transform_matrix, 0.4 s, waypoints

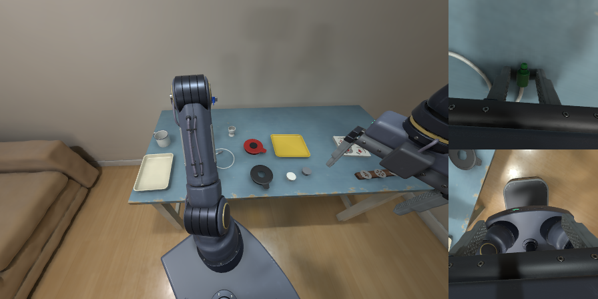R 309 13 492, 0 0 -100, 0 -100 0, 110. L 217 497 16, 2 8 -100, -95 31 0, 36. Camera 18 63 746, 39 51 -77, 80 -60 0
right matrix: 1.000 0.000 -0.002 0.309 0.000 -1.000 -0.002 0.013 -0.002 0.002 -1.000 0.492; gripper: 0.110
left matrix: -0.305 -0.952 0.023 0.217 -0.949 0.305 0.078 0.497 -0.081 0.002 -0.997 0.016; gripper: 0.036

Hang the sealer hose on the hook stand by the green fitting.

right matrix: 1.000 0.000 0.000 0.309 0.000 -1.000 -0.001 0.012 0.000 0.001 -1.000 0.493
left matrix: -0.303 -0.952 0.028 0.217 -0.949 0.305 0.082 0.497 -0.086 -0.002 -0.996 0.016; gripper: 0.000
